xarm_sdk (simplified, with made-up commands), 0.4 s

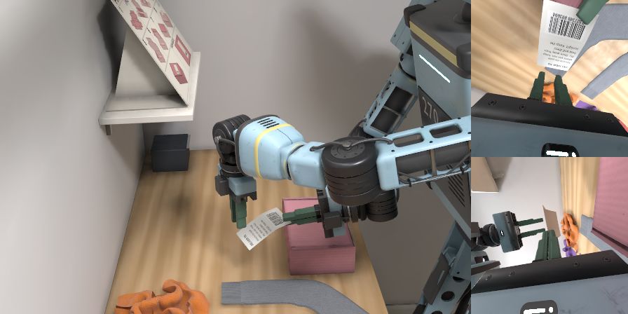R 418 -11 932, 98 -8 -16, -17 -6 -98, 0. L 530 -4 946, 0 0 -100, -29 96 0, 20. Base. Camera 615 1250 1716, -6 -90 -44, -99 9 -5
right.set_servo_cartesian([417.7, -10.7, 932.1, -99.2, -4.0, -94.1])
right.set_gripper_position(2)
left.set_servo_cartesian([530.1, -4.1, 945.5, 179.9, 0.0, -163.3])
left.set_gripper_position(155)
base.move(0.0, 0.0, 0.0)

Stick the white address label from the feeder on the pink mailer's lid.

right.set_servo_cartesian([417.9, -11.0, 932.1, -99.2, -3.9, -94.1])
right.set_gripper_position(0)
left.set_servo_cartesian([529.3, -3.5, 945.5, 179.9, 0.0, -163.3])
